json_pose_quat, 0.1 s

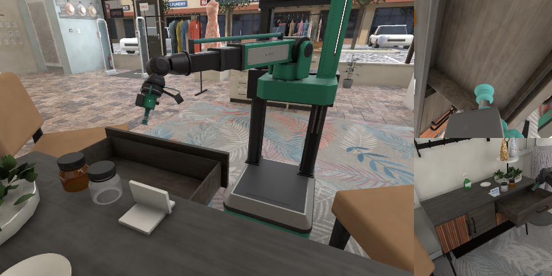R 710 -345 829, 52 0 -85, -70 -58 -42, 40. Camera 1231 129 1094, -82 -39 -42, -43 90 -1
{"arm": {"position": [0.710, -0.345, 0.829], "rotation": [0.123, -0.856, 0.441, -0.240], "gripper": 0.040}}

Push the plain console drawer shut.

{"arm": {"position": [0.656, -0.346, 0.818], "rotation": [0.122, -0.857, 0.441, -0.239]}}
